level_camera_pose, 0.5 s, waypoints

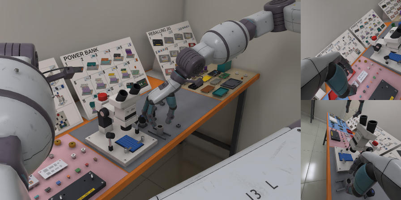R 30 541 846, 0 100 -1, -98 0 -20, 36, tips 22 29 153, 30 86 155, 6 87 154. L -297 384 565, 0 100 0, 49 0 -87, 42, tips 21 -27 153, 30 -89 155, 6 -89 154. Base. Camera 608, -1 47 88, 100 2 0
R508635461500600499402500480036t500500500i500500500m500500500 L426596391500600500549500413042t500500500i500500500m500500500 B500500500

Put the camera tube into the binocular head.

R508642461500600499402500480037
